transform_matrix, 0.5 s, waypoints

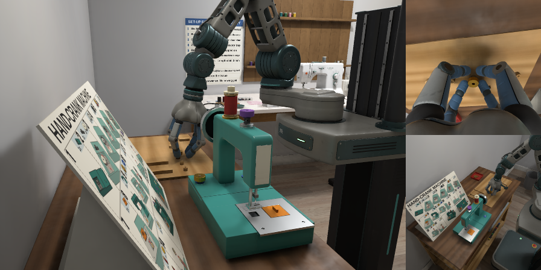R 468 -77 32, 17 -2 -98, 77 62 12, 30, tips 0 -21 158, 21 0 157, 0 28 159, -29 0 158. Base. Camera 657 812 324, -26 -93 -26, -96 27 0
matrix: -0.611 0.773 0.172 0.468 0.782 0.623 -0.020 -0.077 -0.122 0.122 -0.985 0.032; gripper: 0.030; thumb: 0.000 -0.021 0.158; index: 0.021 0.000 0.157; middle: 0.000 0.028 0.159; ring: -0.029 0.000 0.158
base: 0.000 0.000 0.000

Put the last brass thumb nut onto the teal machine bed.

matrix: -0.611 0.773 0.170 0.468 0.782 0.623 -0.020 -0.077 -0.121 0.121 -0.985 0.032; gripper: 0.006; thumb: 0.000 -0.011 0.152; index: 0.004 0.000 0.149; middle: 0.000 0.011 0.149; ring: -0.011 0.000 0.150
